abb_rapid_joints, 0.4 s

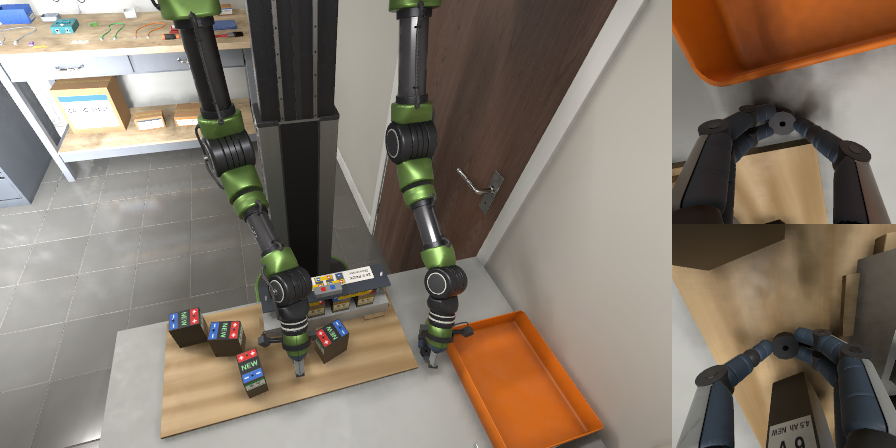R joints -16 3 65 -24 -32 -144, 501 -127 28, 0 0 -100, -100 7 0, 23, tips 0 -21 144, 12 20 146, -12 19 146. L joints 1 14 48 29 -27 139, 563 204 16, 0 0 -100, 95 -32 0, 18, tips 0 18 144, 12 -17 145, -12 -17 145. Torso joints 844. Base. Camera 852 -163 901, -65 21 -73, 27 96 4
T_ROB_R: MoveAbsJ [-15.7,3.3,64.9,-23.9,-32.3,-144.1], vmax, fine, tool0;
T_ROB_R: g_MoveTo 22.9;
T_ROB_R: Set_thumb [0.0,-20.6,144.4];
T_ROB_R: Set_index [11.5,19.7,145.9];
T_ROB_R: Set_middle [-11.5,19.1,145.9];
T_ROB_L: MoveAbsJ [0.8,14.2,48.3,28.6,-27.0,138.7], vmax, fine, tool0;
T_ROB_L: g_MoveTo 18.1;
T_ROB_L: Set_thumb [0.0,18.3,143.9];
T_ROB_L: Set_index [11.5,-17.1,145.1];
T_ROB_L: Set_middle [-11.5,-16.7,145.2];
Set_torso [844.1];
Set_base [0.0,0.0,0.0];

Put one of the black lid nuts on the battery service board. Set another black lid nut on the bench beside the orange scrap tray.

T_ROB_R: MoveAbsJ [-15.8,1.7,70.4,-21.7,-35.9,-146.6], vmax, fine, tool0;
T_ROB_R: g_MoveTo 47.6;
T_ROB_R: Set_thumb [0.0,-33.0,144.9];
T_ROB_R: Set_index [11.5,32.1,145.9];
T_ROB_R: Set_middle [-11.5,32.0,146.4];
T_ROB_L: MoveAbsJ [0.8,14.2,48.1,28.8,-26.8,138.5], vmax, fine, tool0;
T_ROB_L: g_MoveTo 2.8;
T_ROB_L: Set_thumb [0.0,-0.3,136.4];
T_ROB_L: Set_index [11.5,-2.7,139.6];
T_ROB_L: Set_middle [-11.5,-0.8,138.3];
Set_base [0.2,0.0,0.0];
